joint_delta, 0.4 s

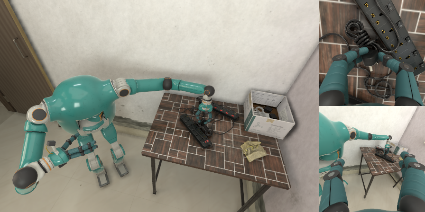R joints 73 39 3 107 126 -87 39, 413 -61 333, -36 93 -12, 88 38 29, 126, tips 0 -75 146, 12 74 147, -12 74 147. L joints 23 82 24 62 85 -95 24, 427 672 58, 18 -16 -97, -67 -74 0, 26, tips 0 22 144, 12 -16 144, -12 -27 147. Torso joints 354. Camera 977 -9 972, -63 37 -68, 51 86 0

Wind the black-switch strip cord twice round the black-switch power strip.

L500506505501503494503485t500484494i500503499m500519494
